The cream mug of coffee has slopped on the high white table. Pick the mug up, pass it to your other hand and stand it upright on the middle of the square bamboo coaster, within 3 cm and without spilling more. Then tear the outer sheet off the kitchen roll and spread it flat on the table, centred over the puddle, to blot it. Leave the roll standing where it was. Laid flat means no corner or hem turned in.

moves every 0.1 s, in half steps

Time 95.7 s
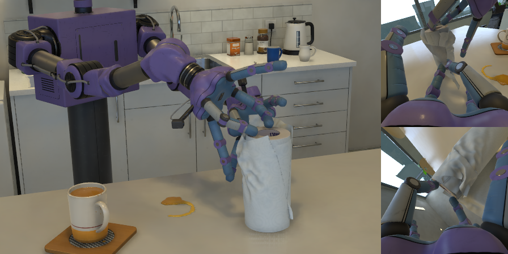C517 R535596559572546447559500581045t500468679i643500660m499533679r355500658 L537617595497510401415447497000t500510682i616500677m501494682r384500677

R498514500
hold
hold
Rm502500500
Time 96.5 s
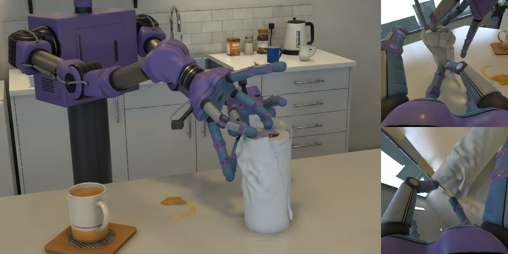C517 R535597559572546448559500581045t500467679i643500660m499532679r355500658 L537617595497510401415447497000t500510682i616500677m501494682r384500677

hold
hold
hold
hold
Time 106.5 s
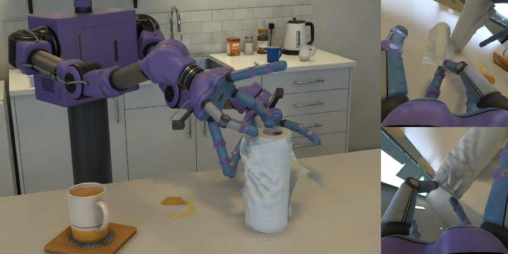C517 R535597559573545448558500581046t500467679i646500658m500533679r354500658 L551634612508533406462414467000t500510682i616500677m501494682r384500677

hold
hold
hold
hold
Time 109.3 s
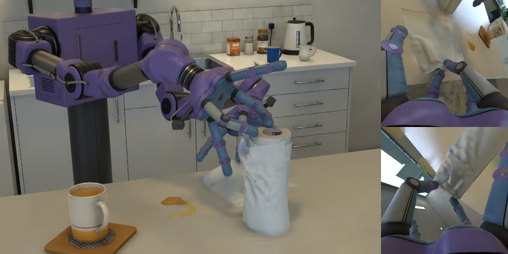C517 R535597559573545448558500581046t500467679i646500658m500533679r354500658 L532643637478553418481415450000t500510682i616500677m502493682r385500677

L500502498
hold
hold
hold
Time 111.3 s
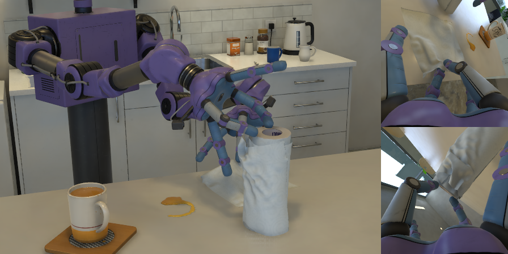C517 R535597559572545448558500581046t500467679i646500658m500532679r354500658 L532644637478553418481415450000t500510682i616500677m502493682r385500677

hold
hold
hold
Rm516495497
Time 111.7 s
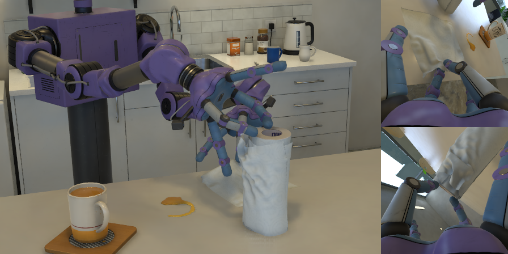C517 R535597559572545448558500581045t500467679i646500658m502531678r354500658 L532644637478553418481415450000t500510682i616500677m502493682r385500677

hold
hold
Rt500499500m514501500
Rm514503501
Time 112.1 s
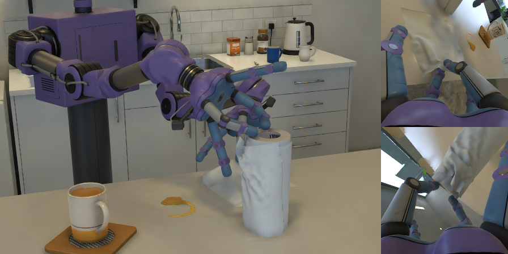C517 R535597559572546448558500581038t500468678i646500658m502526675r354500658 L532644637478553418481415450000t500510682i616500677m502493682r385500677

Rm513505502
Rm513506503
Rm512507503
Rm512508503
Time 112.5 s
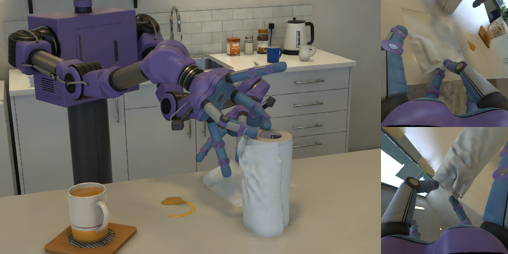C517 R535597559572546448558500581042t500467678i646500658m502529677r354500658 L532644637478553418481415450000t500510682i616500677m502493682r385500677

Rm512508503
Rm511508502
Rm511507502
hold
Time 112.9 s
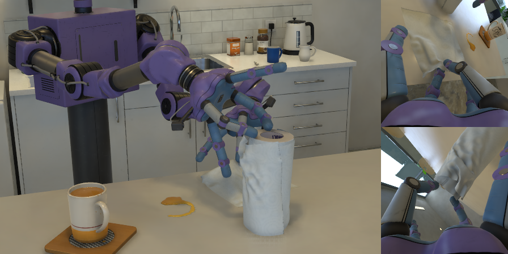C517 R535597559572546448558500581046t500468678i646500658m502533679r354500658 L532644637478553418481415450000t500510682i616500677m502493682r385500677

Rt500499501m510505502
hold
Rm509505501
Rm509504501
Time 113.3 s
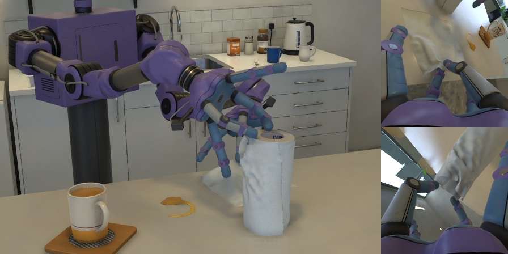C517 R535597558572546448558501581046t500468679i646500658m502534679r354500658 L532644637478553418481415450000t500510682i616500677m502493682r385500677

hold
Rm508504501
hold
Rm507503501
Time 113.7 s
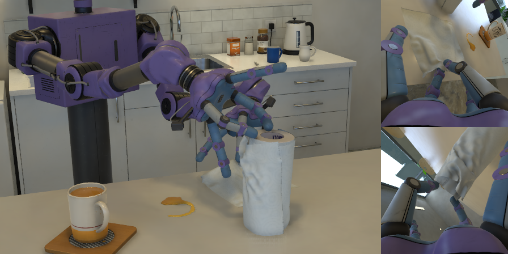C517 R535597558572546448558501581046t500468679i646500658m502534679r354500658 L532644637478553418481415450000t500510682i616500677m502493682r385500677

hold
Rt500498501
Rm506503501
hold
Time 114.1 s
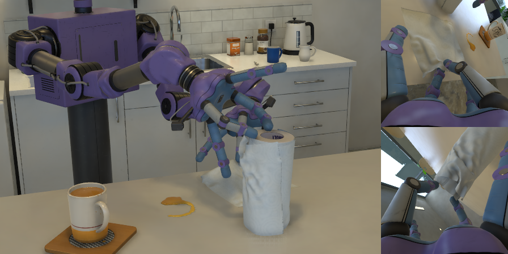C517 R535598558572546448558501581046t500467679i646500658m502533679r354500658 L532644637478553418481415450000t500510682i616500677m502493682r385500677

hold
Rm506503500
Rt500499500m505503500
hold
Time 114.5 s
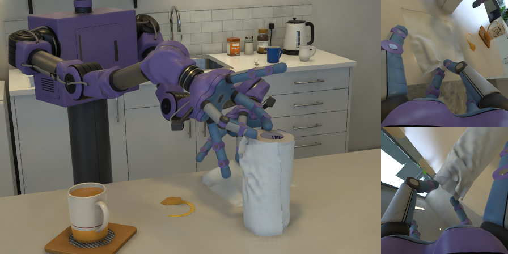C517 R535598558572546448558501581047t500467679i646500658m501533678r354500658 L532644636478553418481415450000t500510682i616500677m502493682r385500677

Rm505503501
hold
Rm504503501
Rm504503502
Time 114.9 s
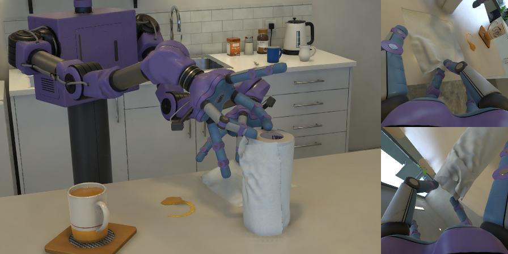C517 R535598558572546448558501581047t500466679i646500658m501533678r354500658 L532644636478553418481415450000t500510682i616500677m502493682r385500677

hold
hold
Rm504503501
Rt500501500m504503501
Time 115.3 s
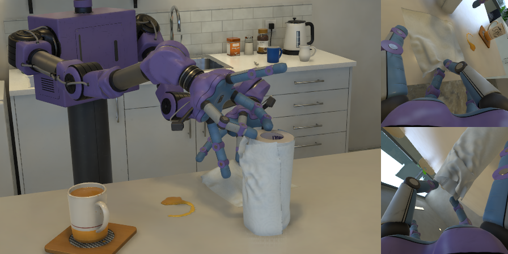C517 R535598558572546448558501581047t500466679i646500658m501533679r354500658 L532644636478553418481415450000t500510682i616500677m502493682r385500677

hold
hold
Rm503503501
hold
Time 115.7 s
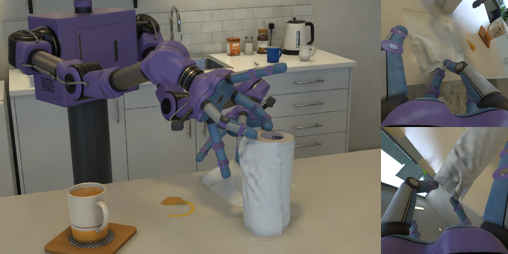C517 R535598558572546448558502581047t500467679i646500658m501533679r354500658 L532644636478553418481415450000t500510682i616500677m502493682r385500677

hold
hold
hold
Rm503502501
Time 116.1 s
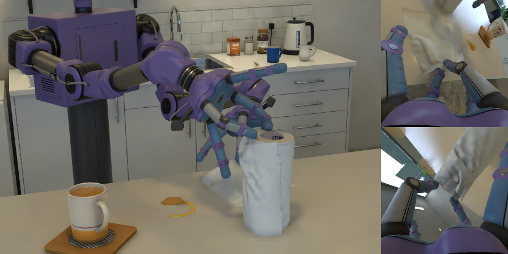C517 R535598558572546448558502581047t500467679i646500658m500533679r354500658 L532644636478553418481415450000t500510682i616500677m502493682r385500677

Rt500501499
hold
hold
Rt500501500m503502501
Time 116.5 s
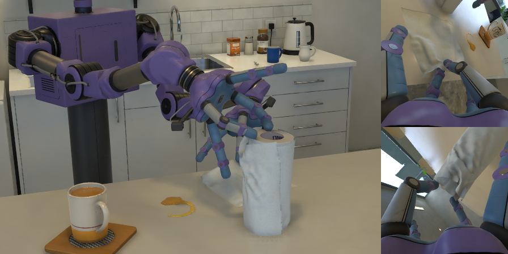C517 R535598558572546448558502581047t500467678i646500658m500533679r354500658 L532644636478553418481415450000t500510682i616500677m502493682r385500677

hold
hold
Rm503501500
hold
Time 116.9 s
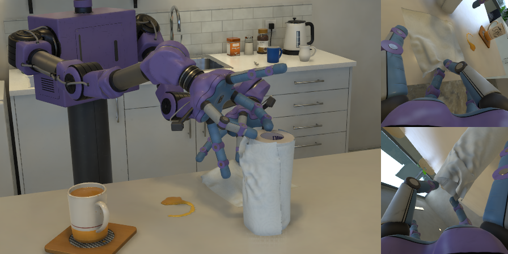C517 R535598558572546448558502581047t500467679i646500658m500534679r354500658 L532644636478553418481415450000t500510682i616500677m502493682r385500677

hold
hold
hold
Rm503500500
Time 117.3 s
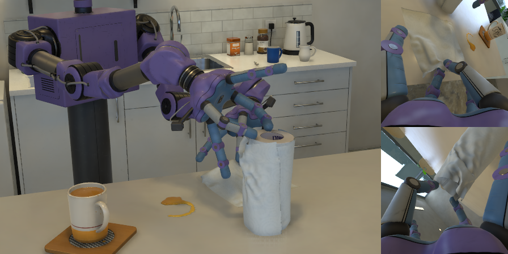C517 R535598558572546447558502581047t500467679i646500658m500534679r354500658 L532644636478553418481415450000t500510682i616500677m502493682r385500677

hold
hold
Rt500501500
hold
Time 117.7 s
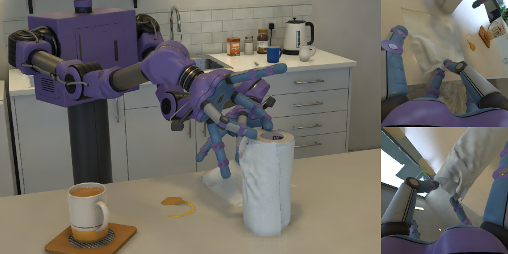C517 R535598558572546447558502581047t500467679i646500658m500534679r354500658 L532644636478553418481415450000t500510682i616500677m502493682r385500677

hold
hold
Rm503500500
hold
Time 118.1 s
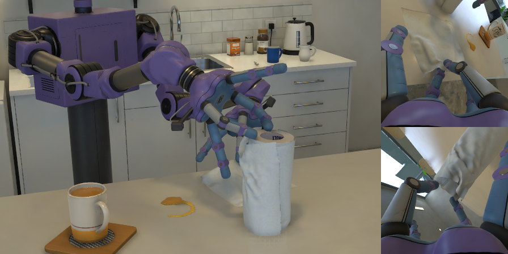C517 R535598558572546447558502581047t500467679i646500658m500533679r354500658 L532644636478553418481415450000t500510682i616500677m502493682r385500677

Rm503499500
hold
hold
hold
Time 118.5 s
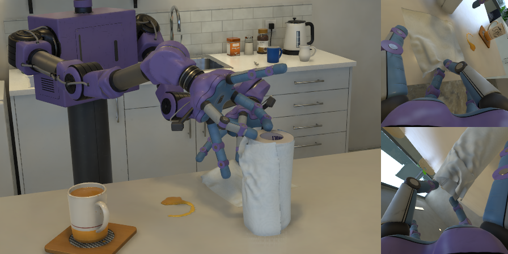C517 R535598558572546448558502581045t500467679i646500658m500532679r354500658 L532644636478553418481415450000t500510682i616500677m502493682r385500677

hold
hold
Rm503502501
hold
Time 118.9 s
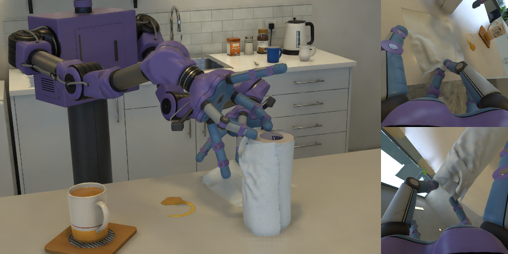C517 R535598558572546448558502581045t500467679i646500658m500532679r354500658 L532644636478553418481415450000t500510682i616500677m502493682r385500677

hold
hold
hold
Rm503502501
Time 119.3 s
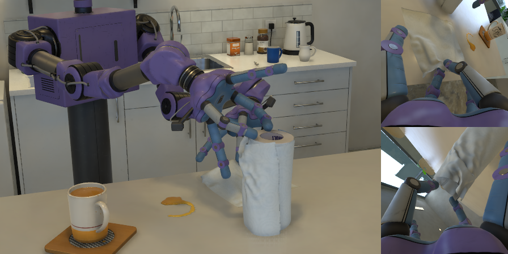C517 R535598558572546448558502581045t500467679i646500658m500532679r354500658 L532644636478553418481415450000t500510682i616500677m502493682r385500677

hold
R502512500m504503501 L504498499
R502510500 L511496502498498500500
R502508500502500500500 L517494505498496500500
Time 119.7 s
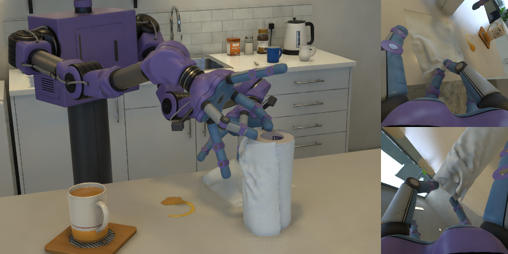C517 R535598558572546448558501581045t500468679i646500658m500532679r354500658 L533643637479552417482415451000t500510682i616500677m502493682r385500677

R502504500504502499500 L521494507498494502500
R502500500504502499500 L525494506496494503500
R502498502504502499500t500499500 L529496505498494502500
R502494500504502499500m502503500 L531502505500494502500
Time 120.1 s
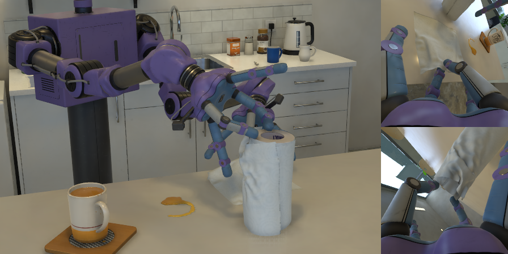C517 R535597558572547448559499580046t500468679i646500658m502533679r354500658 L539642638482551416485414451000t500510682i616500677m502493682r385500677

R502492500504502499500m501502500 L529506503502494502500
R502492500m499501500 L527510504504494501500
R502494500502500498500 L525508504504494501500
Rm498500500 L517506503
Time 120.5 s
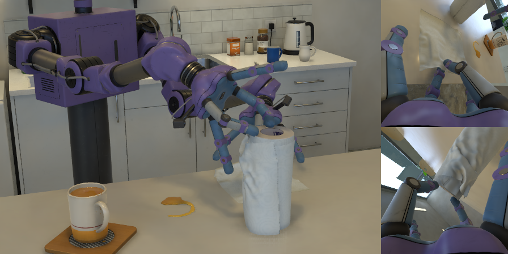C517 R536596558572547448560497580048t500467679i646500658m503535679r354500658 L545644639484553417489415448000t500510682i616500677m502493682r385500677

R500496500m497499500 L510504500500498500500
R500498500 L504502499500498500500
Rm497499500
Rm499499500
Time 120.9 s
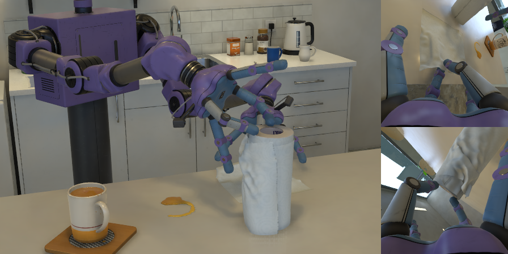C517 R535595558572547448560496580047t500467679i646500658m500534679r354500658 L546644639485553417489415448000t500510682i616500677m502493682r385500677

hold
hold
hold
hold
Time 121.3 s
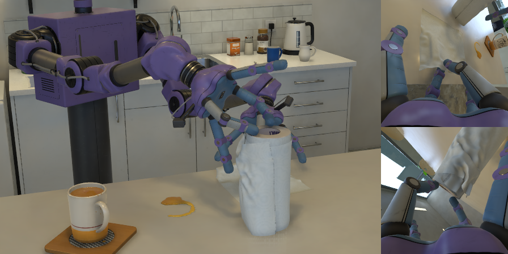C517 R535596558572547448560496580046t500467679i646500658m499533679r354500658 L546644639485553417489415448000t500510682i616500677m502493682r385500677

hold
hold
hold
hold
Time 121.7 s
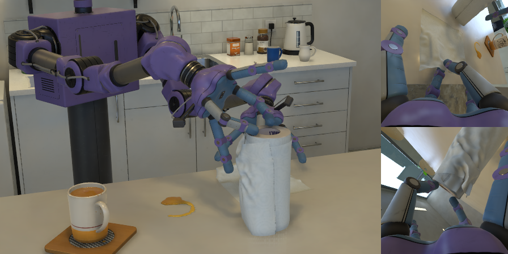C517 R535595558572547448560497580046t500467679i646500658m499533679r354500658 L546644639485553417489415448000t500510682i616500677m502493682r385500677

Rt500499501
hold
hold
hold
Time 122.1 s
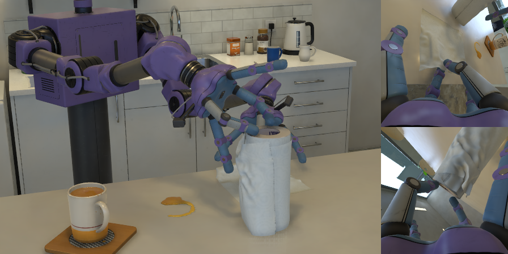C517 R535595558572547448560497580046t500467679i646500658m499533679r354500658 L546644639485553417489415448000t500510682i616500677m502493682r385500677

hold
R500498500
R500494500 Lt500472480i506500498m498541471r494500497
R500488500 Lt500490491i519500490m498514490r483500491
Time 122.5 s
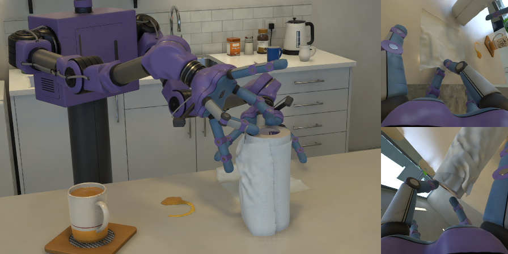C517 R536595558572547448560496580047t500467679i646500658m499533679r354500658 L546644639485553417489415448000t500510681i619500676m502493682r382500676

R498482500t500500499 Lt500507499i522500486m498494496r477500486
R495482507 Lt500508498i521500485m498485499r483500489
R490484514 Lt500509499i514500489m498486497r486500489
R480488526 L501500504t500504499i509500493m499490499r490500491
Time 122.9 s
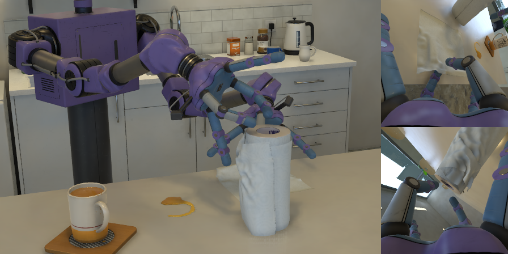C517 R534591560572547448560496580047t500467679i646500658m499533679r354500658 L546644639485553416489415448015t500518679i643500660m500483679r360500662

R472492539 L501500508m500499499
R466502552504500501500 L503500518t500499500m500499501r496500497
R468510560507498503500 L504500524
R476520563513492504500 L505498530m500499501
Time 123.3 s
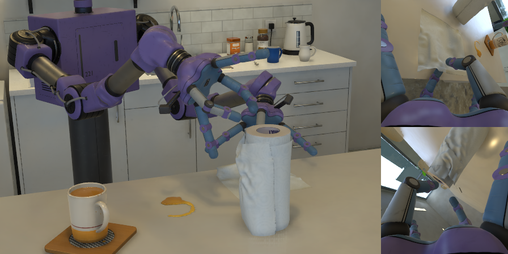C517 R527592572572549450560495580047t500467678i646500658m499533679r354500658 L546644643485553416489415448016t500518678i646500658m500482678r354500657

R487530565519488505500 L508498535
R499540565524484508500 L509494539
R505546568528482509500 L509490541502502500500m500501500
R507552566530482511500 L510484545501504496500
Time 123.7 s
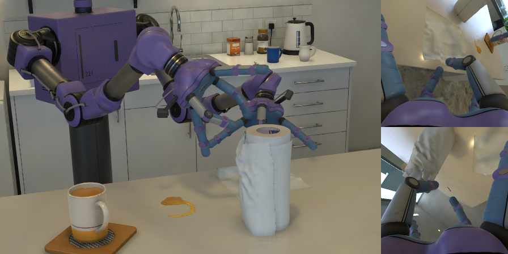C517 R526601587573560467551483584047t500467678i646500658m499533679r354500658 L548642652485554417488416448016t500517678i646500658m500482679r354500658

R509554563532482511500 L511476553501504494500
R506558560532480511500 L512468561503506491500
R503562554532480511500 L515460566504508489500
R500566551532480511500 L518454572506510489500
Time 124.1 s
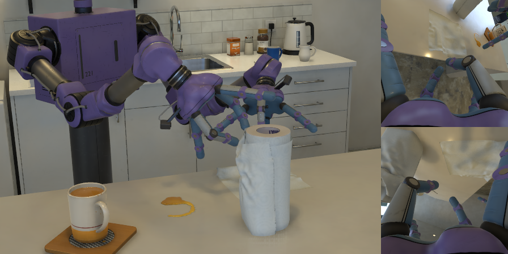C517 R527614600571570492542468585047t500467679i646500658m499533679r354500658 L551635665486556418480418447015t500517678i646500658m500483679r354500658

R500564547530482511500 L523450577506510489500
R501558540528484509500 L527448579504510489500
R502550534524486508500 L529450578504510489500
R500534524517490505500 L526454571504508489500
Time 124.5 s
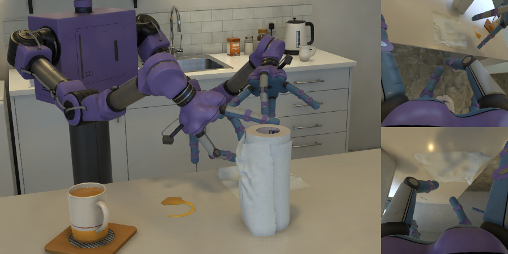C517 R527626609566574512536455582047t500467679i646500658m499533679r354500658 L556624682486560421469422446015t500517678i646500658m500483679r354500658

R498522514511494502500 L522460557503506491500
R499510506504496501500 L515474540503506493500
L510484525
L504492512
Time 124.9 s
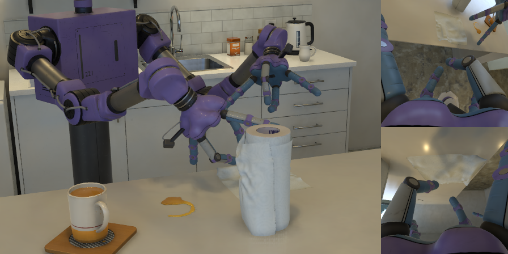C517 R527628611565574516534452581047t500467679i646500658m499533679r354500658 L559619690486561422464424446015t500517678i646500658m500483679r354500658

hold
hold
hold
Rt500497502i498500501m501504501r501500501
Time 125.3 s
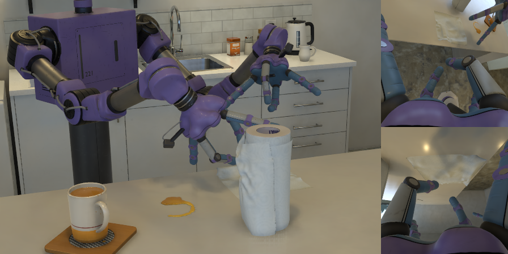C517 R527628611565574516534452581047t500467679i646500658m499533679r354500658 L559619690486562422464424446015t500517678i646500658m500483679r354500658

Rt500478507i490500508m501522506r510500508
Rt500456507i478500515m500549506r523500515
Rt500437500i470500517m500566500r531500518
Rt500447494i473500514m500556494r527500514
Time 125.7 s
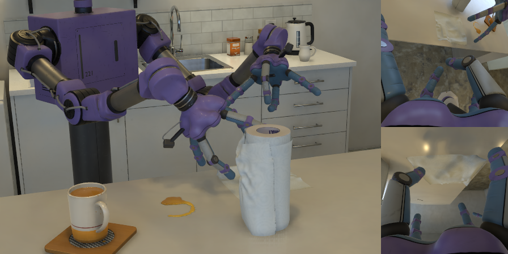C517 R527628611565574516534452581154t500413685i621500674m500587685r379500674 L559619690486562422464424446015t500517678i646500658m500483679r354500658

Rt500467493m500534493
Rt500485496r507500503
hold
hold
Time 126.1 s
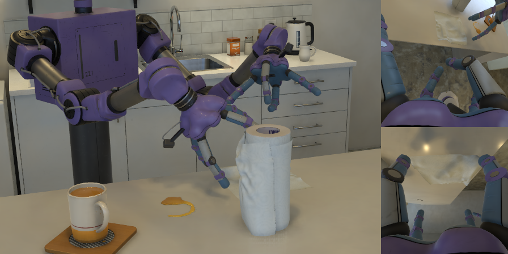C517 R527628611565574516534452581195t500389679i610500679m500609679r390500679 L559619690486562422464424446015t500517678i646500658m500483679r354500658

R507504503t500501500
R515506506502498500500
R528510511502498498500t500501500
R537512514501498496500
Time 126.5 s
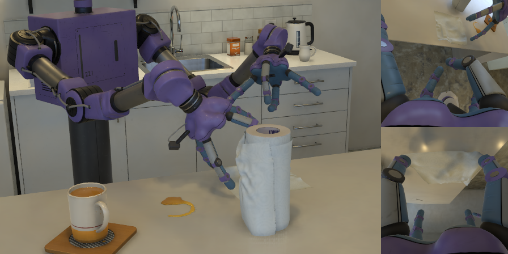C517 R531630613566573518533451581195t500390679i610500679m500609679r390500679 L559619690486562422464424446015t500517678i646500658m500483679r354500658

R541516515501496494500
R541514513
R530510511499498496500
R518504509
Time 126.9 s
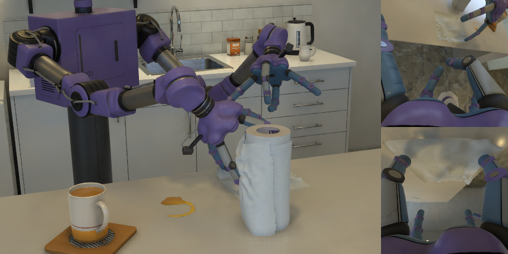C517 R539632615568571520529450582195t500390679i610500679m500609679r390500679 L559619690486562422464424446015t500517678i646500658m500483679r354500658

R507504503
hold
hold
hold
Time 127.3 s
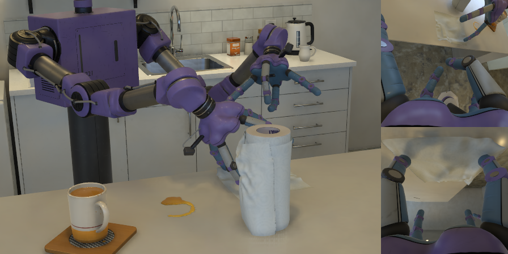C517 R539632616568571519529450582195t500390679i610500679m500609679r390500679 L559619690486562422464424446015t500517678i646500658m500483679r354500658

R500502500
R500504500
R500506500
R500508500
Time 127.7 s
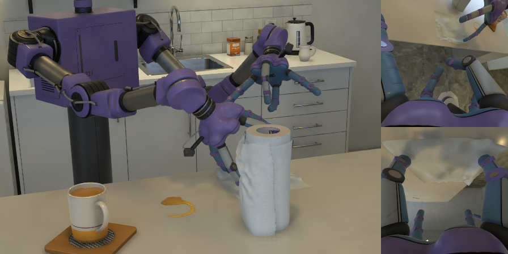C517 R539633616568571519529450582195t500390679i610500679m500609679r390500679 L559619690486562422464424446015t500517678i646500658m500483679r354500658

R500510500
R500510500
R500510500
R500510500
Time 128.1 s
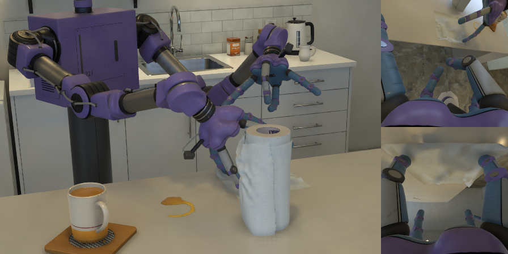C517 R539635616568571519529450582195t500391679i610500679m500609679r390500679 L559619690486562422464424446015t500517678i646500658m500483679r354500658

R500512500
R500500500
hold
Rt500498499
